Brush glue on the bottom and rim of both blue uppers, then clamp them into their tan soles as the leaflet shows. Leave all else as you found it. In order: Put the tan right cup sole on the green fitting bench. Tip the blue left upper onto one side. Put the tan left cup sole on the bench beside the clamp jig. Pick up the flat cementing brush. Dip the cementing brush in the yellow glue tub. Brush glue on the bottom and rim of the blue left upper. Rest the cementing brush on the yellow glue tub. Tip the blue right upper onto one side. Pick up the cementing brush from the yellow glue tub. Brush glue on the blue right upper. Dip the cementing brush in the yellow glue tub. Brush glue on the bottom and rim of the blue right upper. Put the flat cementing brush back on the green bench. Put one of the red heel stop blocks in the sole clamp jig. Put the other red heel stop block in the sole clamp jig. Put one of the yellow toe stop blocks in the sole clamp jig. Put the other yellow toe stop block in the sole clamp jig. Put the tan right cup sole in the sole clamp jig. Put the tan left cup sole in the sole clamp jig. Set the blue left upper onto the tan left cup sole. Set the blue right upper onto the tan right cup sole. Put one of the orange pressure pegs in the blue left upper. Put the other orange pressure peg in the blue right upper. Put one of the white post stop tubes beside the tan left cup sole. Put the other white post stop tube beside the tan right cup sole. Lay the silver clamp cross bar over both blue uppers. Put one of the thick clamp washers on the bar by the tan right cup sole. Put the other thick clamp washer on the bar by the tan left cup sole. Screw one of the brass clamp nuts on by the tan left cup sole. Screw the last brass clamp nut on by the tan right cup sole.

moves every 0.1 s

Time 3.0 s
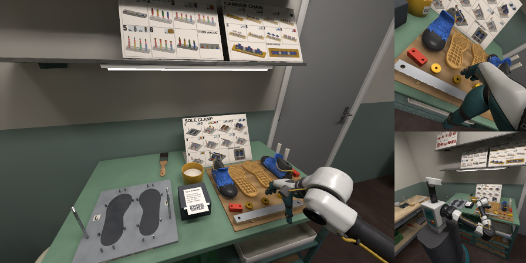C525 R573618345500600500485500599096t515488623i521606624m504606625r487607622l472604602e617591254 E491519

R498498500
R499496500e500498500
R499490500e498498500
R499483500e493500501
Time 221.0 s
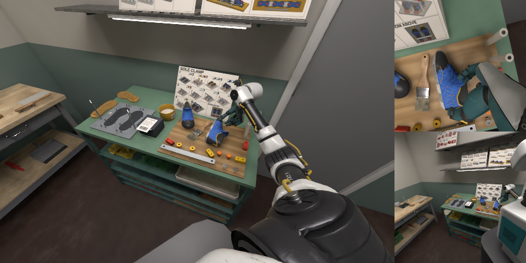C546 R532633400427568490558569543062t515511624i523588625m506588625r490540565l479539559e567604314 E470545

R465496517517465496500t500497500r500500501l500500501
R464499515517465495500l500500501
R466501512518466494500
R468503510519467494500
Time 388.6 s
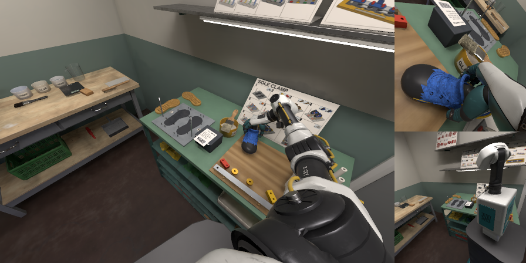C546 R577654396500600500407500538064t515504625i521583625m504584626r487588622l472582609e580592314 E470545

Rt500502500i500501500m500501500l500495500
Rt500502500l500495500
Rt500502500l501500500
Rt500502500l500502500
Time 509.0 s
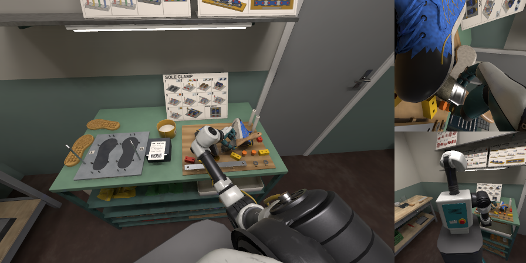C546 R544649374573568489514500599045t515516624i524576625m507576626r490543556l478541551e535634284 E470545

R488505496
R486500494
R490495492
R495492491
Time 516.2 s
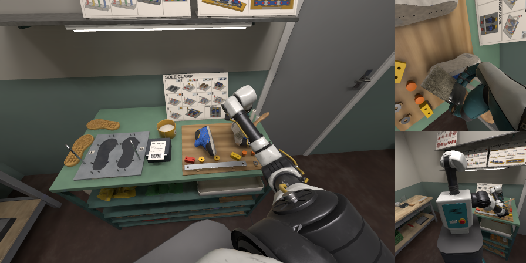C546 R565633388558578477463550578045t515516624i524576625m507576626r490543556l478541551e566611309 E470545

R537489509483480516500
R539489505488478518500
R538491500493477521500
R534496495496477522500
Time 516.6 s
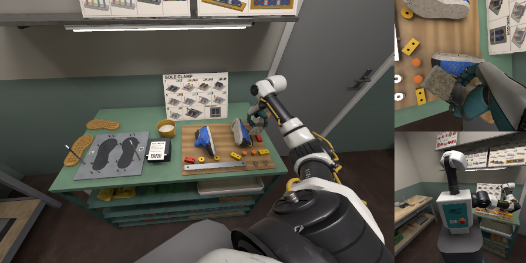C546 R580630390543588480428547552045t515516624i524576625m507576626r490543556l478541551e582593312 E470545

R529504490499478523500
R525515486502479524500
R521525483504481523500
R518534481507484521500
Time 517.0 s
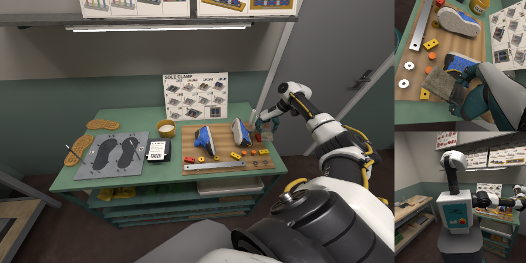C546 R589639385516598492406518527045t515516624i524576625m507576626r490543556l478541551e594581307 E470545

R514535482507488518500
R511528485506492513500
R505518488504495509500
R501507493
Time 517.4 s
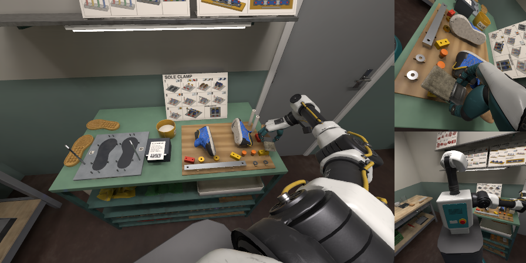C546 R593650380500600500402500518045t515516624i524576625m507576626r490543556l478541551e594582305 E470545

hold
hold
hold
hold
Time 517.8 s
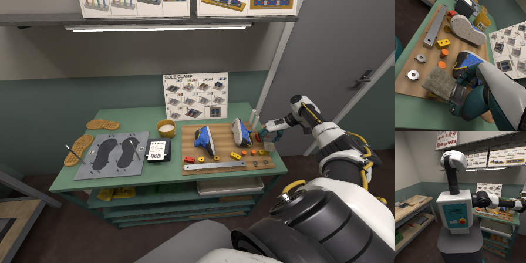C546 R593650380500600500402500518045t515516624i524576625m507576626r490543556l478541551e594583306 E470545

hold
R498497497
hold
hold
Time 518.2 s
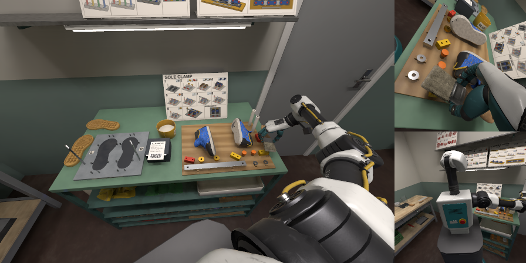C546 R593650380500600500402500518045t515516624i524576625m507576626r490543556l478541551e594582305 E470545

hold
R497493507504501496500
R495488518508502491500
R491480529513502485500
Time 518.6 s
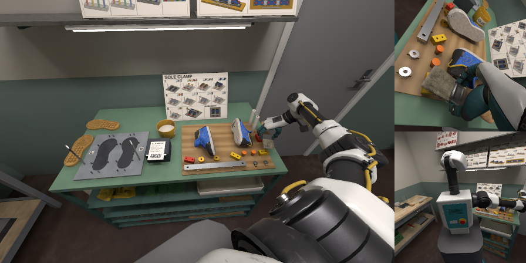C546 R592647386508599507402507520045t515516624i524576625m507576626r490543556l478541551e595581305 E470545

R485473537517503483500
R478466541520502484500
R473463540522501487500
R466460535523499491500
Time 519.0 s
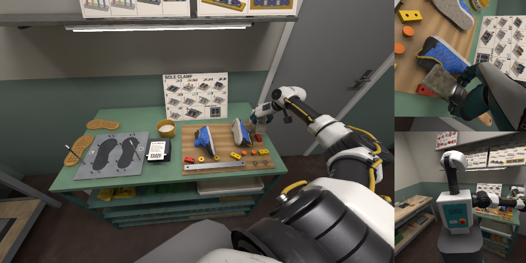C546 R584634404529590533406521526045t517516624i523576625m507576626r490543556l478541551e597579304 E470545

R461459530523498494500
R458459524522496497500
R455460519521494500500
R452462512519493502500
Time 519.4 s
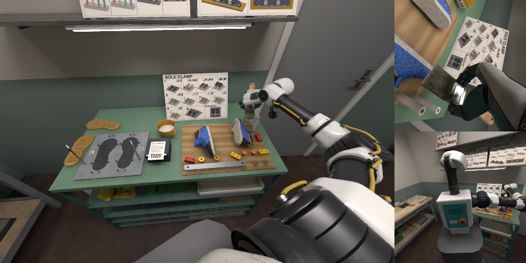C546 R566617414529575560405516526045t516516624i523576625m507576626r490543556l478541551e597579304 E470545

R449464508517491503500
R447469503514489505500
R445477499511487507500
R444495496505484508500
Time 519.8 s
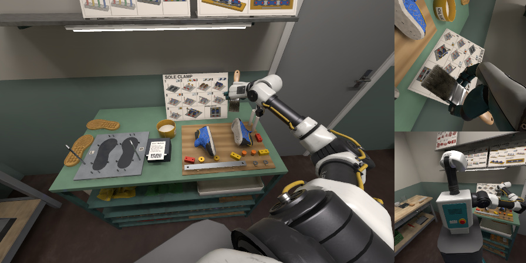C546 R544606416512564576401504512045t516516624i523576625m507576626r490543556l478541551e593585306 E470545

R444511495499480508500
R445521495495478509500t500531492
R444524494494478509500
R443522495495480509500
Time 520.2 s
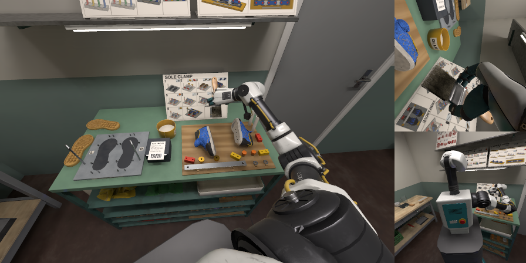C546 R520615414481568571402492482045t515516624i523576625m507576626r490543556l478541551e577599312 E470545

R441517496497482508500
R439511501500487506500
R438507506503493503500
R439504513506503499500
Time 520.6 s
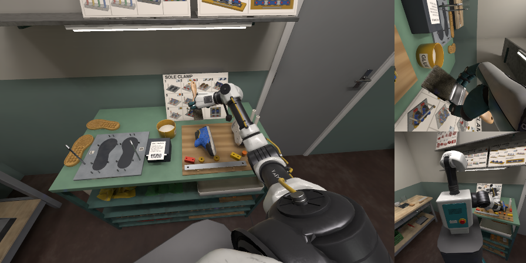C546 R494621416466565567407485467045t515516624i523576625m507576626r490543556l478541551e554607318 E470545

R440502518509511495500
R439501515512516494500
R438501507514518495500
R439503494514514496500
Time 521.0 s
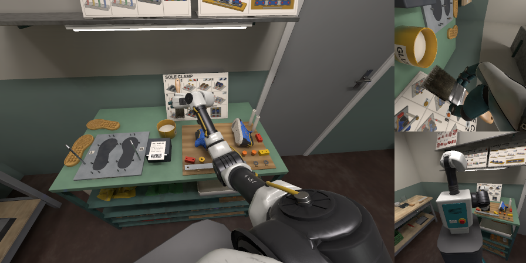C546 R469622422486555582401496486045t515516624i523576625m507576626r490543556l478541551e525613315 E470545

R442504484512508497500
R452505481509505498500
R465504484506503499500
R482502490
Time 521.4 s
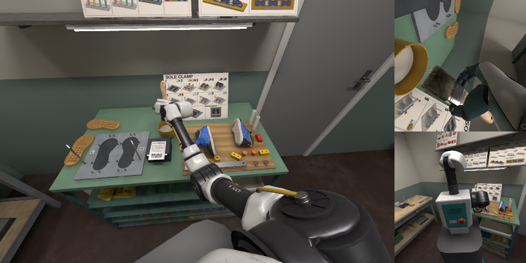C546 R451624416492546588400500491045t515516624i523576625m507576626r490543556l478541551e507616306 E470545

R495500496502500500500
hold
hold
hold
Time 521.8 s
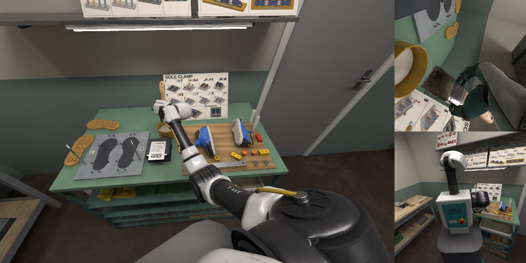C546 R451624416492545589400500491045t515516624i523576625m507576626r490543556l478541551e505617304 E470545

hold
R499509497
R499521497
R500529496
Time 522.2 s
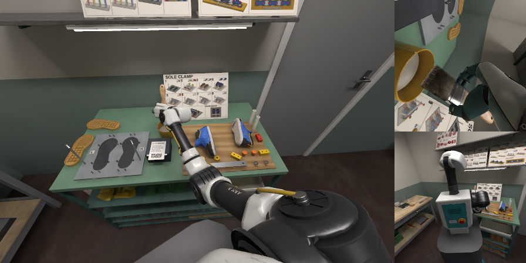C546 R451630416492545589400500491045t515516624i523576625m507576626r490543556l478541551e506618303 E470545

R500528496
R500526495
R500522495
R500521495
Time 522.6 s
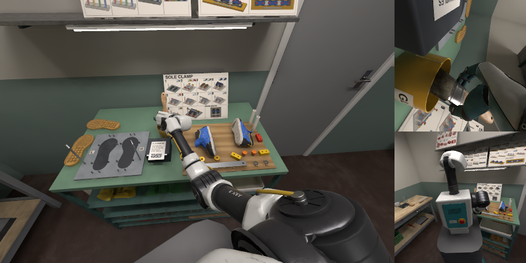C546 R451642414492545589400500491045t515516624i523576625m507576626r490543556l478541551e507620301 E470545

R500518496
R499510499
R499502503
R500497505
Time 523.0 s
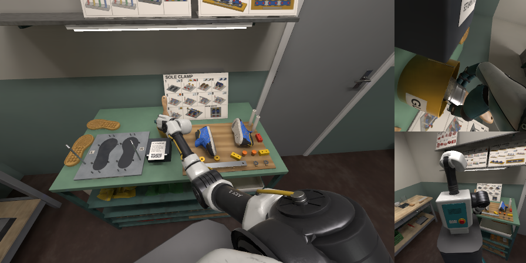C546 R451646415492545589400500491045t515516624i523576625m507576626r490543556l478541551e507620301 E470545

R500497504
R499498502
hold
hold
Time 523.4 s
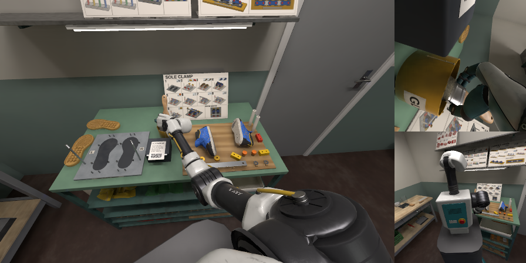C546 R451646416492545589400500491045t515516624i523576625m507576626r490543556l478541551e507619303 E470545

R500498498
hold
hold
hold
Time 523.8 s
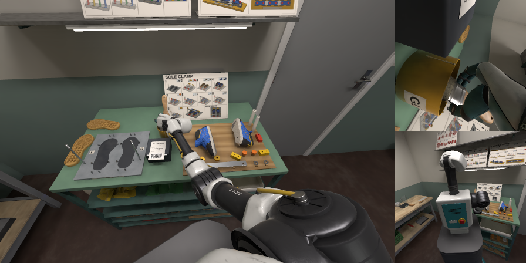C546 R451646416492545589400500491045t515516624i523576625m507576626r490543556l478541551e507619303 E470545

R500498499
hold
hold
hold
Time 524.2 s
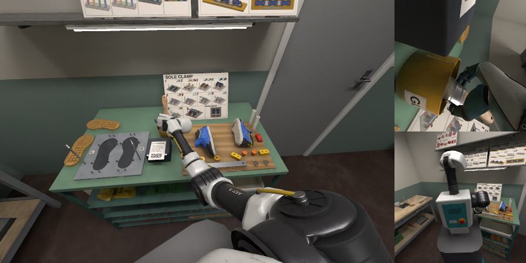C546 R451646416492545589400500491045t515516624i523576625m507576626r490543556l478541551e507619303 E470545

R500489498
R500480498
R499474498
R499473498
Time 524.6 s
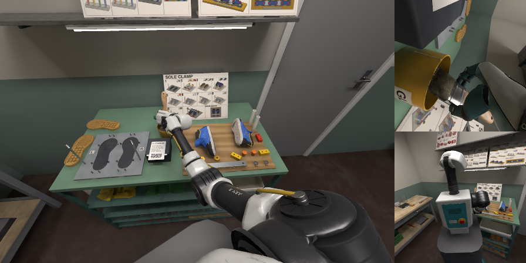C546 R451639416492545589400500491045t515516624i523576625m507576626r490543556l478541551e507619303 E470545

R500467499
R505464501500501500500
R523474505499506498500
R544490508498511496500
